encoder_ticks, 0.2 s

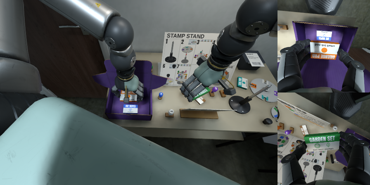R joints 118 22 -111 114 -70 20 40, 453 -71 230, -1 0 -100, -79 62 1, 85, tips 0 -55 145, 23 48 146, 0 48 146, -23 48 146. L joints 120 41 -126 141 -63 2 117, 349 188 158, 0 -1 -100, -39 92 -1, 73, tips 0 47 145, 23 -43 147, 0 -44 147, -23 -44 147. Torso joints 756. Base. Head 25 60. Camera 115 29 666, 45 21 -87, 42 -91 0
3392,2296,783,3349,1254,2276,2498,85,0,-55,145,23,48,146,0,48,146,-23,48,146,3409,2511,619,3654,1329,2075,3381,73,0,47,145,23,-43,147,0,-44,147,-23,-44,147,756,0,0,2048,2333,2728

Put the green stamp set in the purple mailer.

3392,2296,783,3350,1254,2276,2497,70,0,-42,145,23,41,146,0,41,146,-23,41,146,3359,2518,621,3640,1323,2029,3361,58,0,37,145,23,-36,147,0,-39,147,-23,-39,146,757,0,0,2048,2333,2728
